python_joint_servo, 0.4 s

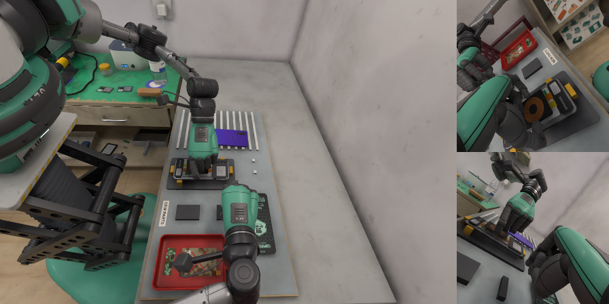R joints 36 33 -30 81 115 -71 -82, 494 -70 68, -1 64 -77, 1 77 64, 0, tips 21 44 80, 17 47 124, 6 44 74, -10 40 66, -22 39 60. L joints 57 44 -65 111 80 -63 -34, 410 32 45, 0 0 -100, -2 100 0, 28, tips 17 -18 107, 16 -77 107, 6 -44 67, -10 -41 60, -21 -40 54. Torso joints 219. Base. Camera 457 -335 538, 6 65 -75, 100 -2 6
right.servo_j([0.631, 0.574, -0.526, 1.422, 2.013, -1.248, -1.433])
right.gripper.move(0.000)
right.move_thumb(0.021, 0.044, 0.080)
right.move_index(0.017, 0.047, 0.124)
right.move_middle(0.006, 0.044, 0.074)
right.move_ring(-0.010, 0.040, 0.066)
right.move_little(-0.022, 0.039, 0.060)
left.servo_j([0.989, 0.769, -1.130, 1.939, 1.398, -1.093, -0.595])
left.gripper.move(0.028)
left.move_thumb(0.017, -0.018, 0.107)
left.move_index(0.016, -0.077, 0.107)
left.move_middle(0.006, -0.044, 0.067)
left.move_ring(-0.010, -0.041, 0.060)
left.move_little(-0.021, -0.040, 0.054)
torso.move(0.219)
base.move(0.000, 0.000, 0.000)

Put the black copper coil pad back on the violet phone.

right.servo_j([0.631, 0.574, -0.526, 1.421, 2.013, -1.248, -1.433])
right.move_thumb(0.022, 0.044, 0.081)
right.move_index(0.018, 0.047, 0.125)
right.move_middle(0.006, 0.043, 0.074)
left.servo_j([0.985, 0.757, -1.137, 1.919, 1.401, -1.094, -0.626])
left.gripper.move(0.013)
left.move_thumb(0.016, -0.020, 0.107)
left.move_index(0.017, -0.073, 0.107)
